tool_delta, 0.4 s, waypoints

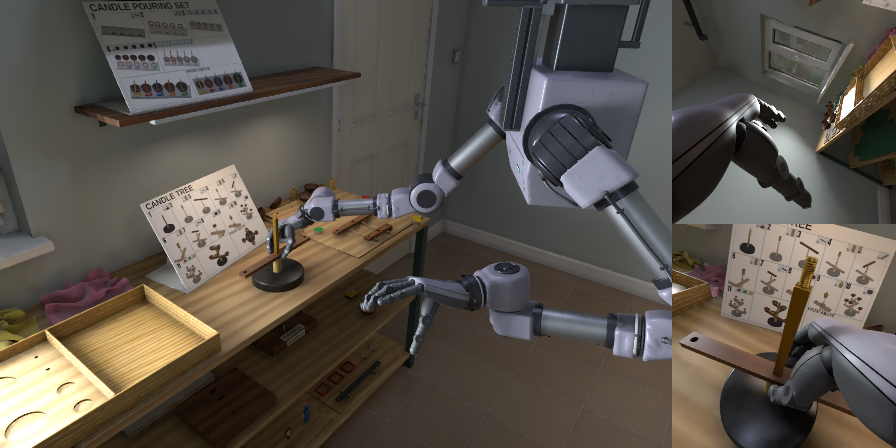R -174 760 1341, -24 92 -32, -82 -1 58, 35, tips 15 22 124, 23 71 125, 5 71 125, -11 41 62, -27 38 57. L 105 542 694, -67 61 -43, 74 62 -26, 96, tips 15 12 123, 26 -105 124, 5 -106 125, -16 -106 122, -40 -102 103. Base. Camera 851, 1 44 90, 100 -1 0

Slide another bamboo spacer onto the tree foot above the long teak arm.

R499500497500500500501t500499500i500502500m500502500r500499504l500500502 Li500500500m500500500 B500500500
